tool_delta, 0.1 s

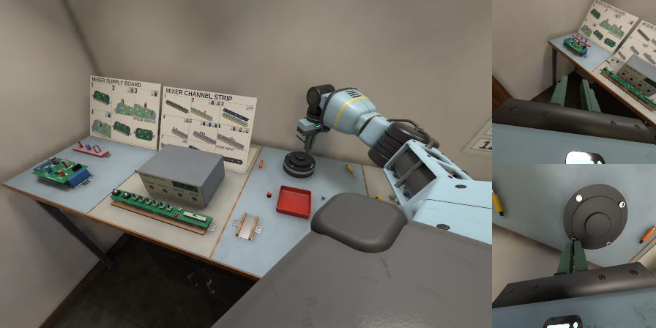R 256 445 644, 1 100 1, -94 1 -34, 4. L -566 271 43, -29 41 86, 95 0 31, 25. Base. Head -40 40. Camera 534, 0 64 77, 100 0 0

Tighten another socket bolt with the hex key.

R500501500500500455496 L500500500 B500500500 E501500
